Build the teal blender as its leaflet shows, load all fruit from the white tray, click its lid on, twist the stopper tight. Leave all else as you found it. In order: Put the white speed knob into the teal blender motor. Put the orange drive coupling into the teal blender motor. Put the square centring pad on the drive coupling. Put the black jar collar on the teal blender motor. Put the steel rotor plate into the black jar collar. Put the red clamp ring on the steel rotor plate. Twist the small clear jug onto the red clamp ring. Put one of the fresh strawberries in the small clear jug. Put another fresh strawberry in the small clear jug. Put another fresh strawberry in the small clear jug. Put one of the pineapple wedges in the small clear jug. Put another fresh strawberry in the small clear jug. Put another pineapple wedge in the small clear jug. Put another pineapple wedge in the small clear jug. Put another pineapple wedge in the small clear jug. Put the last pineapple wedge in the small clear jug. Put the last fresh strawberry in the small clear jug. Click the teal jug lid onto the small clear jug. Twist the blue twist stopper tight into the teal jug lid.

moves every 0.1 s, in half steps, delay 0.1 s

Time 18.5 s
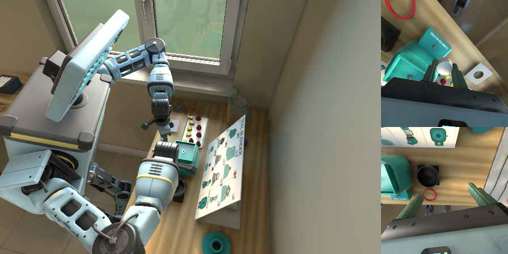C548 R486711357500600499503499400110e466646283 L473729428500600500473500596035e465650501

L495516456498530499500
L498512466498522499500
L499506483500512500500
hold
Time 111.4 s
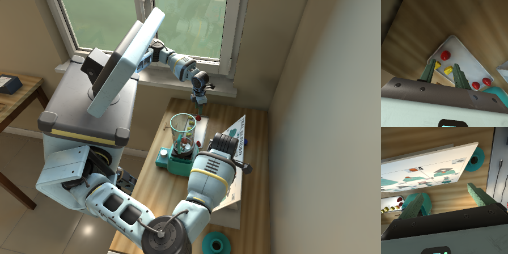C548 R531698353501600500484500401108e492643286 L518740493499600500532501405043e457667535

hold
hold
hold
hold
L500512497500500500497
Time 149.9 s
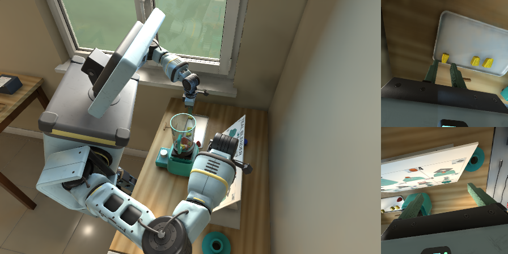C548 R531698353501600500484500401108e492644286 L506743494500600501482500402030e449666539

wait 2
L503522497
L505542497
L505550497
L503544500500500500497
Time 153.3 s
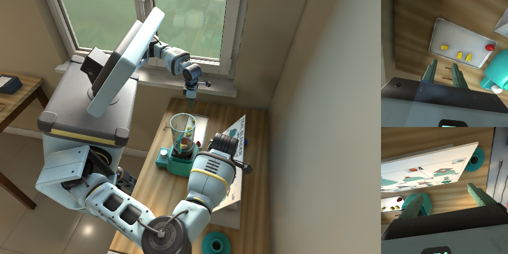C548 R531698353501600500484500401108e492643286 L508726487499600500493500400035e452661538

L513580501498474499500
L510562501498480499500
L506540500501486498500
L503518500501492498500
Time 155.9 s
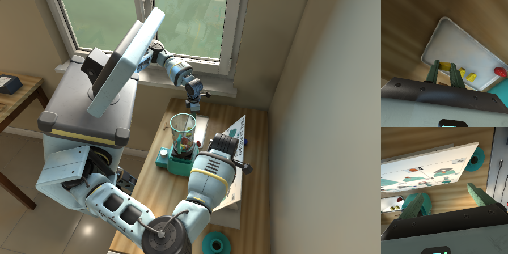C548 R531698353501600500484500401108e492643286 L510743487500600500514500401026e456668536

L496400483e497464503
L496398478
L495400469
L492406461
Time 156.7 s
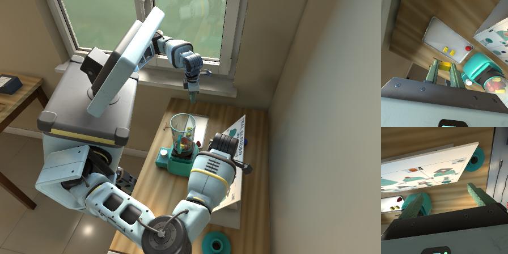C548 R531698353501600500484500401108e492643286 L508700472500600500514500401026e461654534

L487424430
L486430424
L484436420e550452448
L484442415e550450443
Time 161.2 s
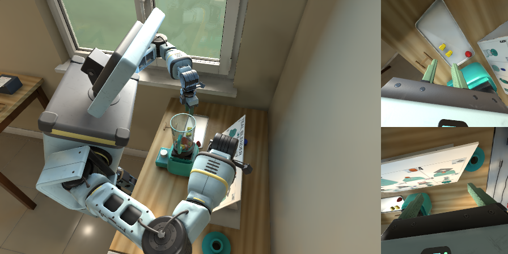C548 R531698353501600500484500401108e492644286 L504722468500600500545500411035e464658532

L502598510500490500500e501536498
L500578506500492500500e503532497
L503550503500494497500e503520497
L500526500
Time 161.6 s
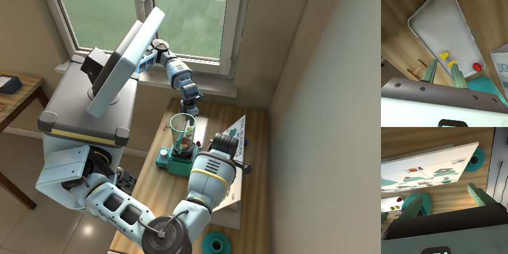C548 R531698353501600500484500401108e492643286 L504740470500600500551500414035e464666532

L499510502500498500500
hold
L500500500
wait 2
L503508503500506500500
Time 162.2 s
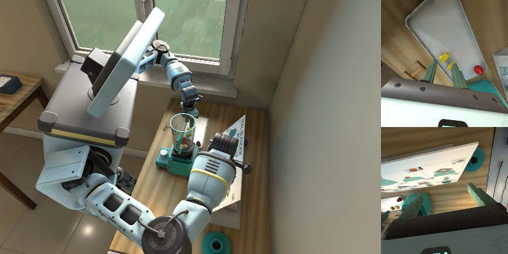C548 R531698353501600500484500401108e492643286 L504743470500600500553500415035e464667532

L506520505500510500500
L506536505500508500500
L505544504500506500500
L503540503500504500500
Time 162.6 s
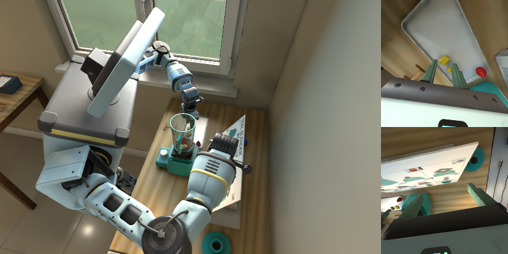C548 R531698353501600500484500401108e492643286 L505747471500600500548500412035e464669531

L500528500500502500497
L500518500
L500510500
L500506500500500500497
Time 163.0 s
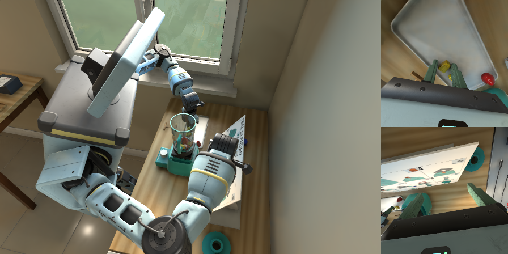C548 R531698353501600500484500401108e492643286 L505754471500600500547500411032e465672530

L500502500
L500500500500500500497
hold
L500500500500500500497
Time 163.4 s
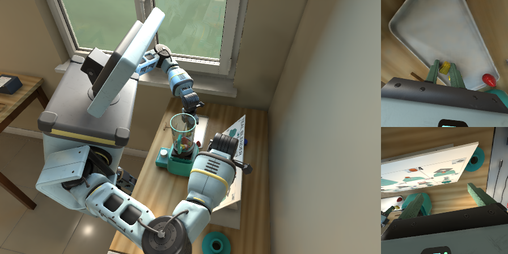C548 R531698353501600500484500401108e492643286 L505755471500600500546500411026e465672530

hold
L500500500500500500497
hold
L500500500500500500497
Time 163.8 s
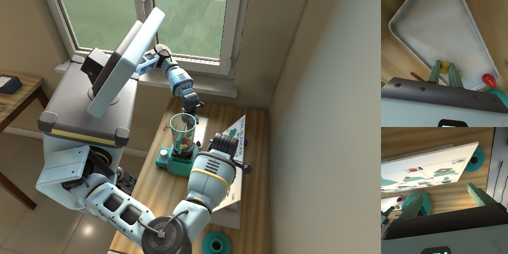C548 R531698353501600500484500401108e492643286 L505755471500600500546500411020e465672530

hold
L502500501500500500497
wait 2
L499500502500500500497
hold
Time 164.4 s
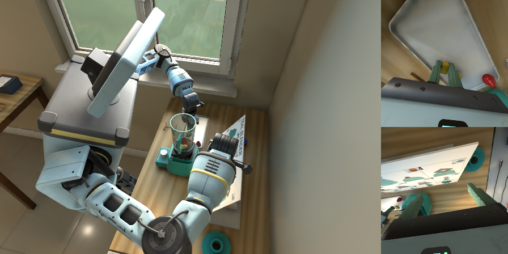C548 R531698353501600500484500401108e492643286 L505755471500600500546500411019e465672530

hold
L500478500
L500452497
L500426497
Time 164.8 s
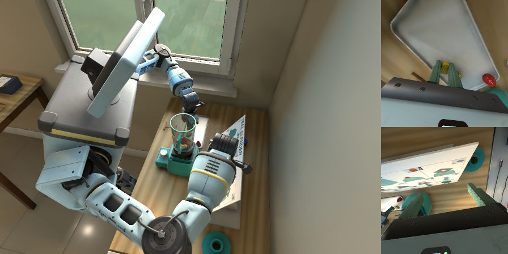C548 R531698353501600500484500401108e492643286 L505753471500600500546500411018e465671531

L500406497e492458509
L498396496e493454508
L497394492500500500500e495460503
L496396489e499460502
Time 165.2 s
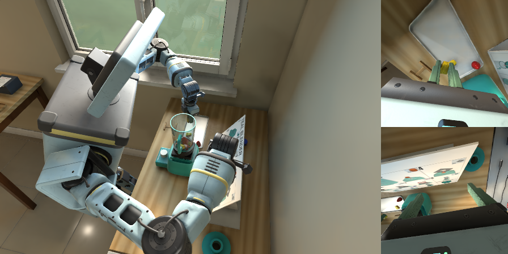C548 R531698353501600500484500401108e492643286 L505734471500600500546500411018e463663533

L499394486
L496398480
L498394475
L495400469
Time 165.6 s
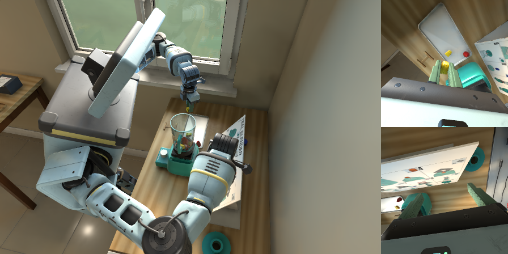C548 R531698353501600500484500401108e492644286 L505713468500600500546500411018e463655532

L495402464e526448473
L492406454
L492410445
L490420436
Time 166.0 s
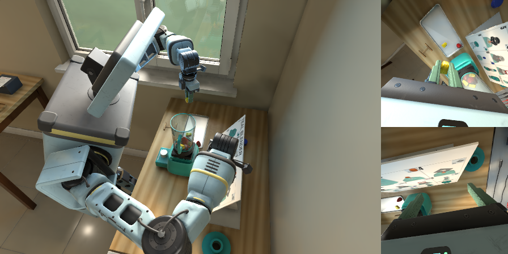C548 R531698353501600500484500401108e492643286 L504688459501600500546500411018e469644527

L488426426
L487442414e544448435
L486458406e542448428
L484476399
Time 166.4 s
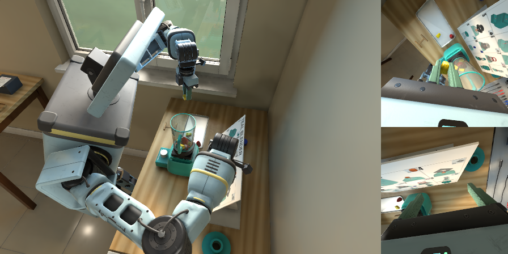C548 R531698353501600500484500401108e492643286 L501672443500600500546500411018e478633515

L484496399
L486518409
L487536423e531496440
L492554451e523508462
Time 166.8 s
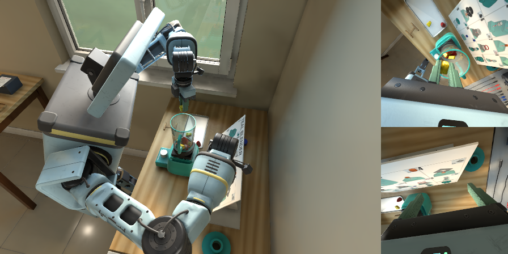C548 R531698353501600500484500401108e492643286 L498671422500600501547501411018e488627497

L497568476
L499582492
L501584498
L500568500
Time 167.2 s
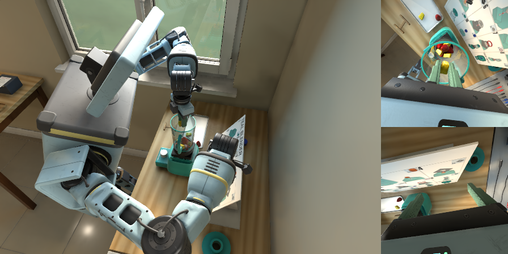C548 R531698353501600500484500401108e492643286 L497685415500600501547501412018e493632491

L500546500498500499509e504516501
L500522500e500502500
Le500502500
hold
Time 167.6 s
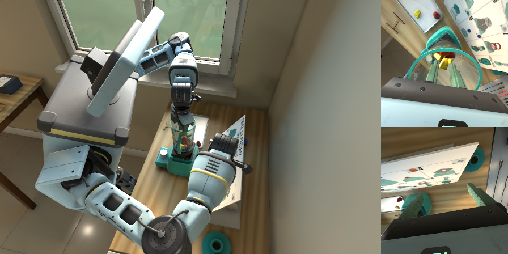C548 R531698353501600500484500401108e492643286 L497696415500600500547500411027e495637491

hold
hold
L500478500
L500450500
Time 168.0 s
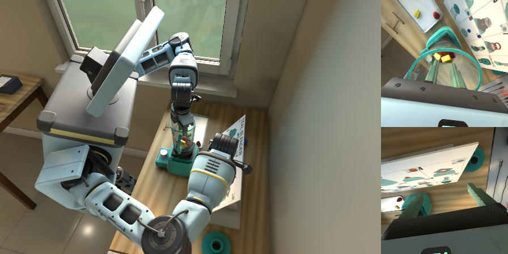C548 R531698353501600500484500401108e492643286 L497696415500600500547500411027e495637491

L500422500
L500404503500500500511e482454500
L501404514502502501500e476452506
L503416527502506501500e476466519
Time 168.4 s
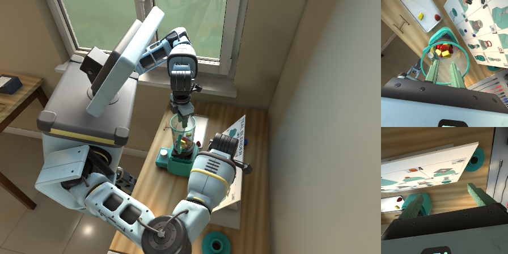C548 R531698353501600500484500401108e492643286 L497680415501600500547499411030e492630491

L506440545500506500500e475484534
L507470562500504500500e475502550
L510508577500506500500e475526566
L513538586500506500500e471540573
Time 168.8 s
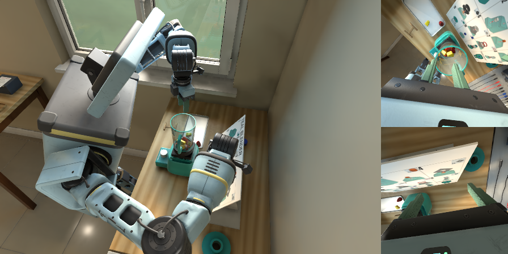C548 R531698353501600500484500401108e492643286 L498667424500600500543500410038e487626499

L513562586502506501500e470552574
L511574576500508500500e468554567
L509586566500508500500
L508592558501506498500
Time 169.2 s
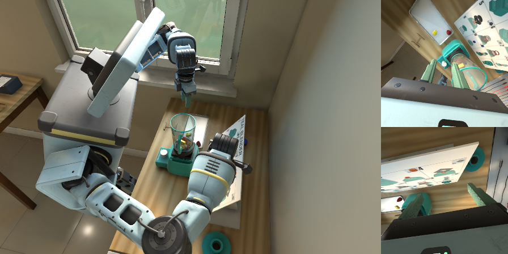C548 R531698353501600500484500401108e492643286 L501679442500600500538500408038e480636515

L509598550501506498500
L507602543500508500500e475552532
L505604536500508500500e478548526
L504604530501506498500e483548520
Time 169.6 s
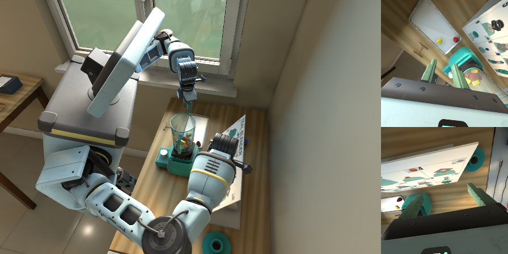C548 R531698353501600500484500401108e492643286 L502701453500600500533500406038e474649524

L504606522501506498500e488548514
L506606518500508500500e491548511
L504606514500506500500e495546506
L501602508500506500500e501546496
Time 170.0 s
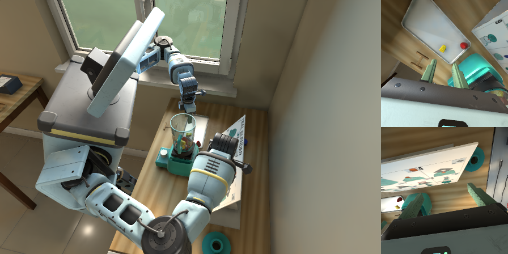C548 R531698353501600500484500401108e492643286 L503724459500600500528500404038e471660528

L500576503501506498500e501532498
L500554503e503522497
L499528502500502500500
hold
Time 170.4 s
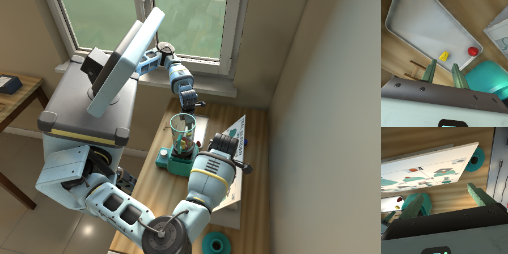C548 R531698353501600500484500401108e492643286 L503742460500600501524501403038e471668527

hold
hold
hold
L502508501500512500497
